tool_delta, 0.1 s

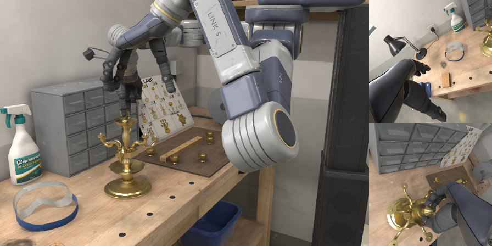R -185 275 1082, 1 98 -17, -7 17 98, 21, tips 15 28 124, 24 63 125, 6 64 125, -10 43 56, -22 42 51. L -83 123 694, 0 100 0, 96 0 -28, 96, tips 15 12 123, 21 -106 124, 4 -106 125, -13 -107 122, -28 -104 102. Base. Camera 536, 0 28 96, 100 0 0

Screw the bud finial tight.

R499500500500508546485t502516495i499491497m500493498r500499500l500500500 L500501500500500500500 B500500500
